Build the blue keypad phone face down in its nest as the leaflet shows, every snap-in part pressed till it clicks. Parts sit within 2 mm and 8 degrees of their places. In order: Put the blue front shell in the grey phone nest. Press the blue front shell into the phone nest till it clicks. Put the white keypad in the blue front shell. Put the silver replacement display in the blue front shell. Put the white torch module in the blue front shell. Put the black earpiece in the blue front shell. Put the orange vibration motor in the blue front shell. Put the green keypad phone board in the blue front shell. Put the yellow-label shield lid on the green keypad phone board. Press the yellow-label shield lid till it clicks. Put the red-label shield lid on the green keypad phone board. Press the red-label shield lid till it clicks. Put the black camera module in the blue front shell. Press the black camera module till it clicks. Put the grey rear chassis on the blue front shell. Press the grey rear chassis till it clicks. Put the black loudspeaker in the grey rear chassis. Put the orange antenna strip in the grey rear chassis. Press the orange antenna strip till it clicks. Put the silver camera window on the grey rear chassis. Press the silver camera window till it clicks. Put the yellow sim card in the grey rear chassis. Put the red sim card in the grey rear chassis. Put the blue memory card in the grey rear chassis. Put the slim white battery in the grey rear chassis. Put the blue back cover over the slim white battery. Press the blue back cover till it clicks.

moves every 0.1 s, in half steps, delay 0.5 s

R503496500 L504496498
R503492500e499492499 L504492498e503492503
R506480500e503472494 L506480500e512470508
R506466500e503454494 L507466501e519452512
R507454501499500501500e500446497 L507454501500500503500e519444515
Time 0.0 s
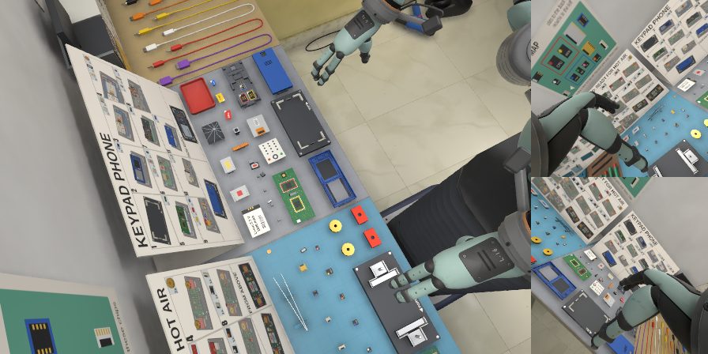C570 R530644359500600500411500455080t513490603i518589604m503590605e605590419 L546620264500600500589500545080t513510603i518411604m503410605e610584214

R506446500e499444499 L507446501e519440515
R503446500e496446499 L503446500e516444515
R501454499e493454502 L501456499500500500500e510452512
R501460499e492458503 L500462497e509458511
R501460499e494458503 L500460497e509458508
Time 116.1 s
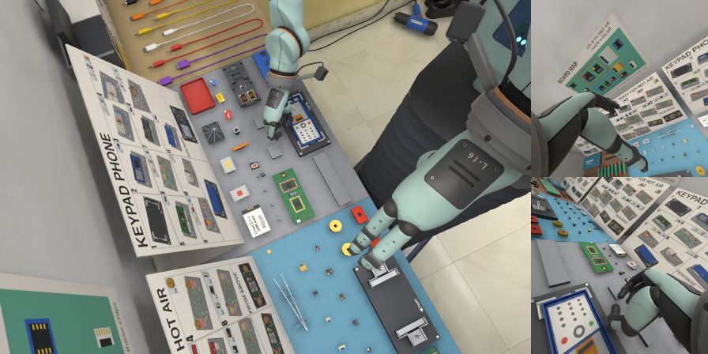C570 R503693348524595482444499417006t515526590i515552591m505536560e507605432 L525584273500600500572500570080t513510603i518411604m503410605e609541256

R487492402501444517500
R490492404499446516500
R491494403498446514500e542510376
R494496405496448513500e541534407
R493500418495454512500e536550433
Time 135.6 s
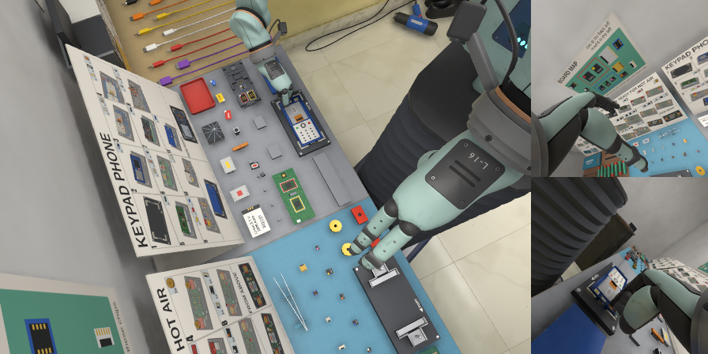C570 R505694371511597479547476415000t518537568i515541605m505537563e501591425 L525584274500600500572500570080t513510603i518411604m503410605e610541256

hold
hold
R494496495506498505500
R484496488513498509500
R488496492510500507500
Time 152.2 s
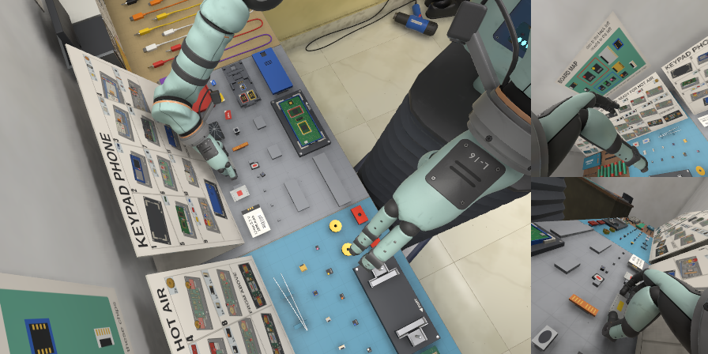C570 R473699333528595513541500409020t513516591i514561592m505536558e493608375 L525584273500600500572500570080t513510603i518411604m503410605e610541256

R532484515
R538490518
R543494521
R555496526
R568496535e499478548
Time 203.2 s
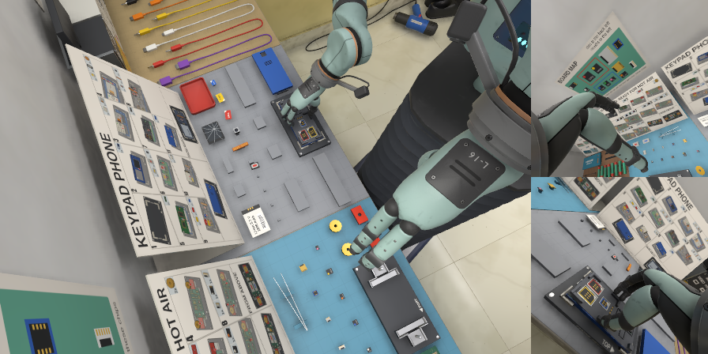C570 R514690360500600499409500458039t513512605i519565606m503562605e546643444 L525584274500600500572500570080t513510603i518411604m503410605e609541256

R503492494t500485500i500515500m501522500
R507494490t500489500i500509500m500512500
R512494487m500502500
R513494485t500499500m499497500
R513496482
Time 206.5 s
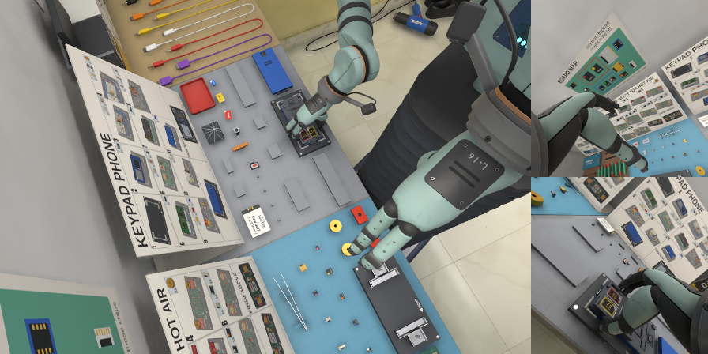C570 R518694352501600500409500458053t513506605i518573605m503573606e548650437 L525584273500600500572500570080t513510603i518411604m503410605e609541256

Rt500501500i500501500m500501500
Rt500499500
Rt500498500i500502500m500502500
Rt500497500i500502500m500502500
Rt500498500
R501490501
R501476501t500499500m500501500
R498474509
R493480523
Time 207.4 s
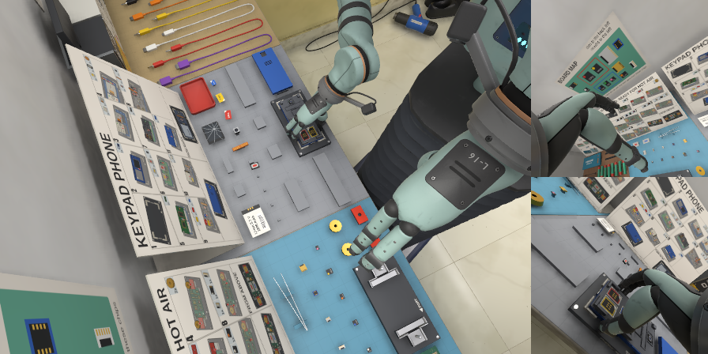C570 R518694352501600500409501458056t512506605i518574606m503574605e548650437 L525584273500600500572500570080t513510603i518411604m503410605e609541256

R490486532t500505500i500495500m500494500
R489492533t500510500i500490500m500488500
R493496523t500510500i500490500e492474520
R498496509t501504500i499498500m500499500e493488507
Rt500499500i500498500m500498500e497498500
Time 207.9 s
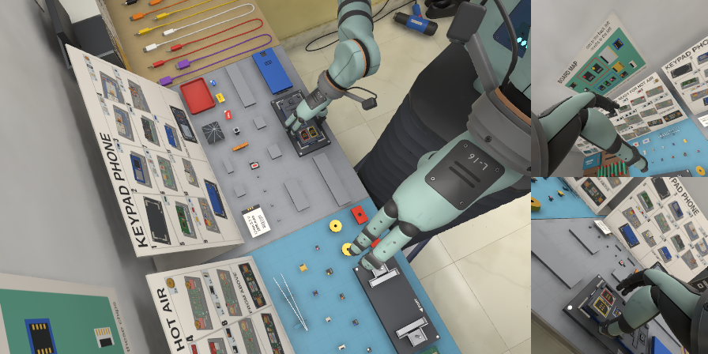C570 R517691354501600500409501458059t512504605i518575606m503576605e548649438 L525584273500600500572500570080t513510603i518411604m503410605e609541256

Rt500499500m500499500
Rt500506499i500494499m500496499
Rt500503500i500498500m500499500
R501498501501500501500t500504500i500497500m500498500
Rt500499500i500501500m500500501
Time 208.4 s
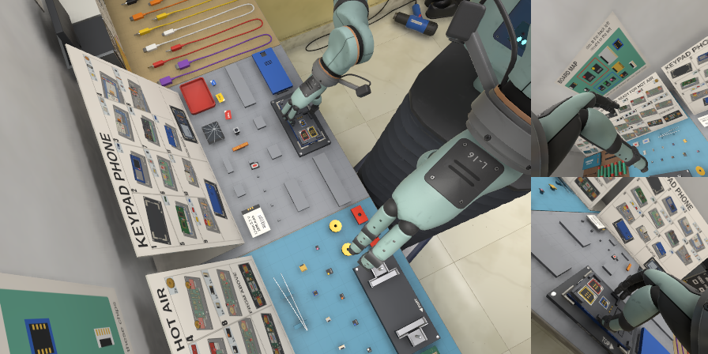C570 R515689360501600500409501458041t513513605i518566606m503566605e546642444 L525584274500600500572500570080t513510603i518411604m503410605e609541256

Rt500499500
Rt500499500m500501500
R503500500
R503504500
R503506500
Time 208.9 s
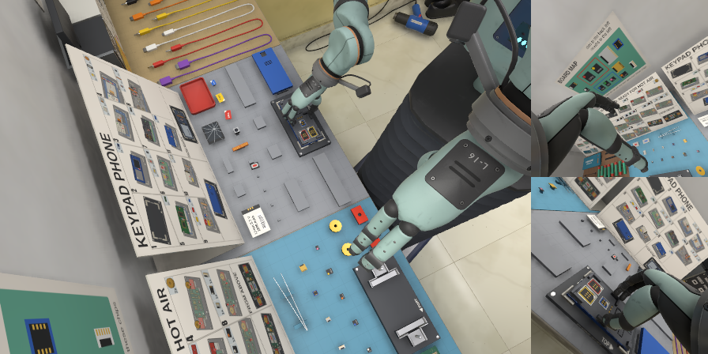C570 R515690360500600500409500458034t513516605i518562605m503563605e546642444 L525584274500600500572500570080t513510603i518411604m503410605e609541256

R504506501
R504510501
R503514500500500500500
R504518501i500501501
R504520501t500501500
R503522500m501500501
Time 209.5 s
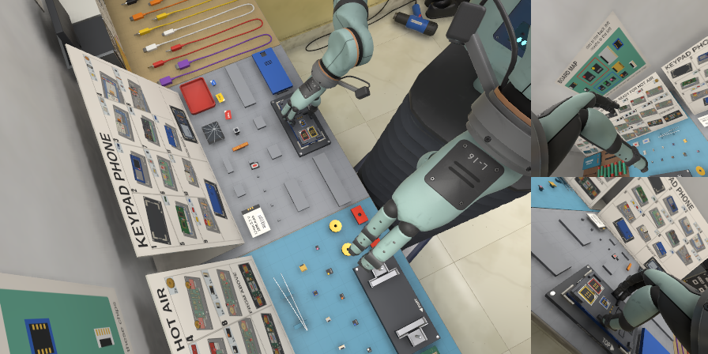C570 R514690360500600500409500458036t513515605i518563605m503563605e546643443 L525584273500600500572500570080t513510603i518411604m503410605e609541256

R503524500
Rt501501500i500502501
R503522500
R501514501
R501506501t501498500i501504501m501503501
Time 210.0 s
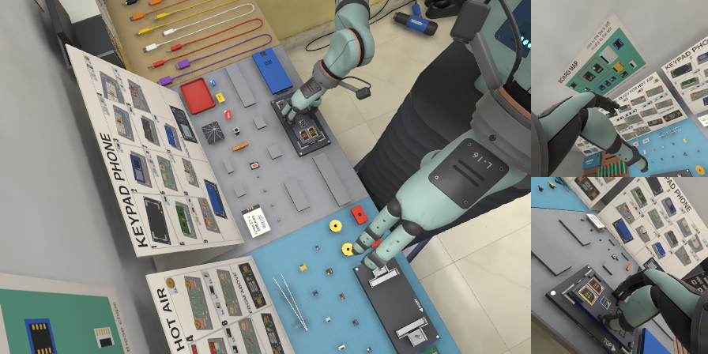C570 R515691360498600499409498459036t512515604i518563605m503564605e547643444 L526584274500600500572500570080t513510603i518411604m503410605e609541256

R503498500t501498500
R503490500t501496500i500506501m500505501
R501480499t500497500i500507500m500505500
R503474500i500502499m500502499e490494499
R504482501i500499499e492494500
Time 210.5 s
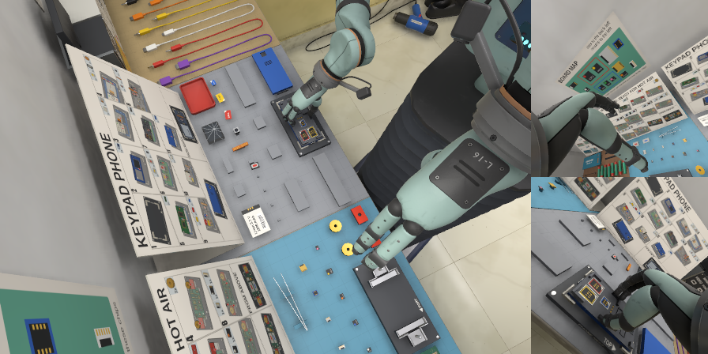C570 R515691360498600499409498459036t512515604i518563605m504564605e547643444 L525584274500600500572500570080t513510603i518411604m503410605e609541256

Rm499499500
Ri500499500
hold
hold
Rt500497501i499503501m500495498
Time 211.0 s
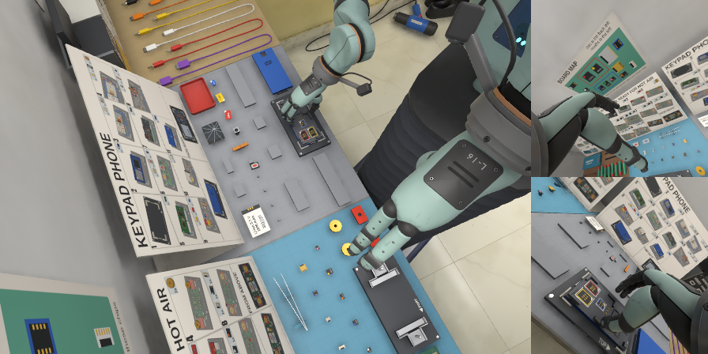C570 R515687360500600500409500459045t513511604i518569605m504569605e546642444 L525584273500600500572500570080t513510603i518411604m503410605e609541256

Rt500490501i498511501m501482489
Rt500484500i496517500m501472473
Rt500483498i496516497m501478466
Rt500488498m501488474
hold
Rm501498494
Ri500501500m500499495
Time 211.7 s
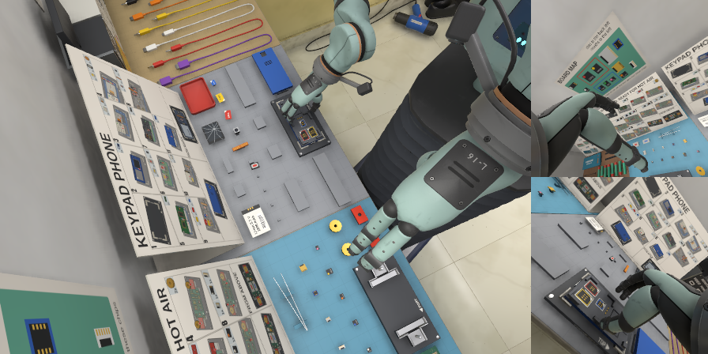C570 R515687360500600500409500459046t513507605i517573606m503560602e546642444 L525584273500600500572500570080t513510603i518411604m503410605e609541256

Rt500501500i500497501m500500496
R497496494t500507501i500488497
R491496489497502500500t500510499i500482489
R482496484494502497500t500512494i500486488
R473496476491502495500t500513487i500490491
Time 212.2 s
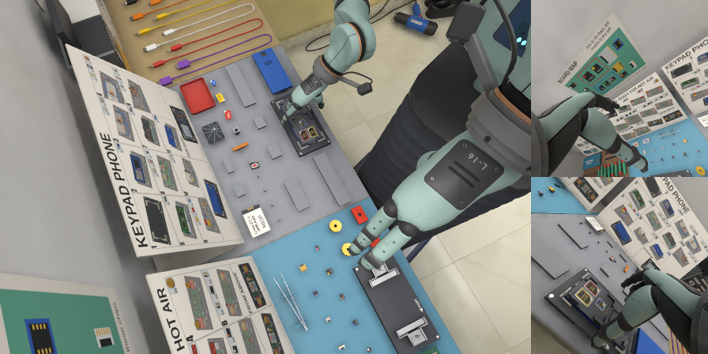C570 R515687360500600500409500459060t513490603i513588603m505537566e546642444 L525584273500600500572500570080t513510603i518411604m503410605e609541256

R464498468488504495500t500510488i501490497
R459500462487504496500t500510492i501490499
R459504462487504496500t501509497i501495500
R459506462486504495500t500506499i500496500e472504474
R459512462486504495500t500503500i500498500
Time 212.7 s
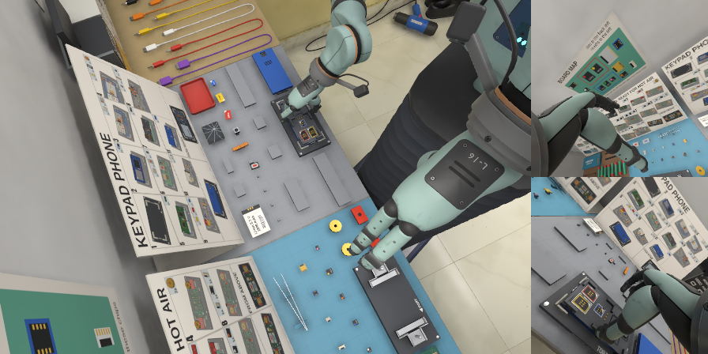C570 R512687358501600498409500459040t513500602i513570595m505537562e544643442 L525584273500600500572500570080t513510603i518411604m503410605e609541256

R460516464487504496500
R459518465487504496500t500502500
R462520465487502496500t501504500
R466520469490502496500t500501499i500498499
R472516474491504498500t500501500i500499500
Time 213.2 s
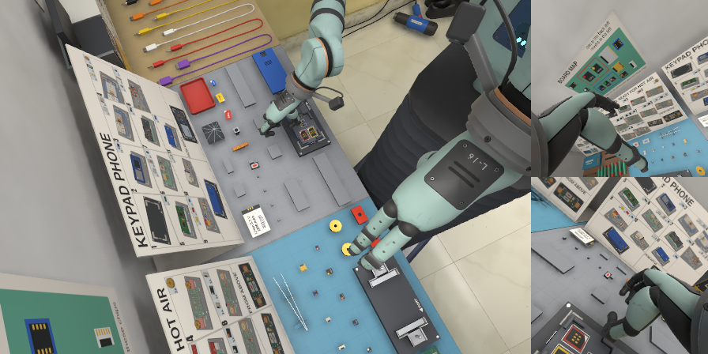C570 R501689347506599486407500463019t514516591i514559592m505537562e537646435 L525584273500600500572500570080t513510603i518411604m503410605e609541256

R481510483493502499500t500501500i500498500
R491504489494500500500t501505499i501495499m500500498
R497500494t501502500i500501500m500500501
Rm500500501
Rm500500501
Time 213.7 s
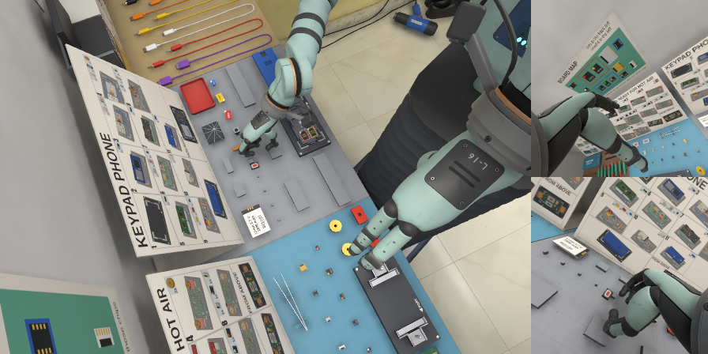C570 R489695337510596475406501465015t514519591i514558591m505537562e532649427 L525584273500600500572500570080t513510603i518411604m503410605e609541256

Rt500499500
R503498500
R505504494
R509508484500502500500
R509508487
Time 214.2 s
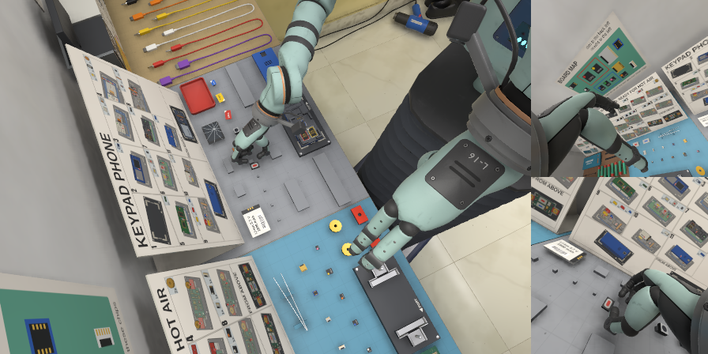C570 R486697334510595471406500466012t514522590i514557591m505536562e531650424 L525584273500600500572500570080t513510603i518411604m503410605e609541256

R505506494500500500500
R503504500
R503502500
hold
hold
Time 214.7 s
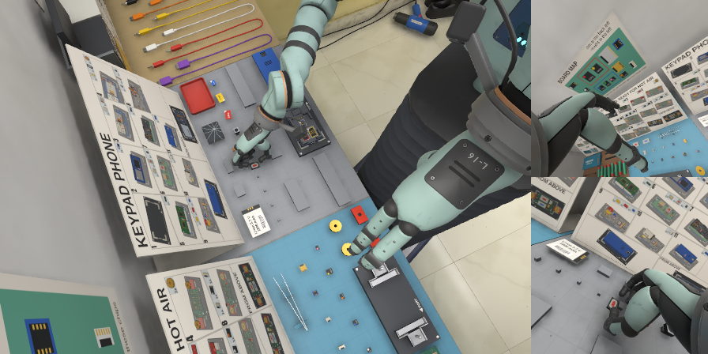C570 R487699332510595471406500467013t514521590i514558591m505536563e532651422 L525584273500600500572500570080t513510603i518411604m503410605e609541256

Rt500502500i500498500
Rt500505500i500495500
hold
Ri501495500
Ri501495500
Rt500499499i500498499m500500499
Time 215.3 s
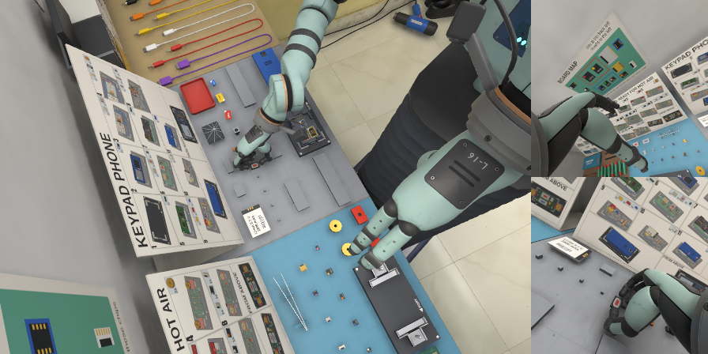C570 R487700332510595471406500467013t514521590i514558591m505536563e532652422 L525584274500600500572500570080t513510603i518411604m503410605e609541256

Rt500500499m500500498
Rt500503499i500497499m500500497
Rm500500497
hold
Rm500500498
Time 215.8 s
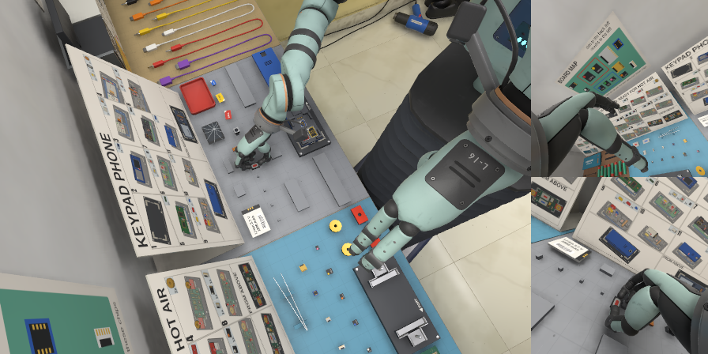C570 R487700332510595471406500467007t514524591i515553592m505536562e532652422 L525584273500600500572500570080t513510603i518411604m503410605e609541256

hold
R501494501
R501490501
R503488500
R503486500
R503480500
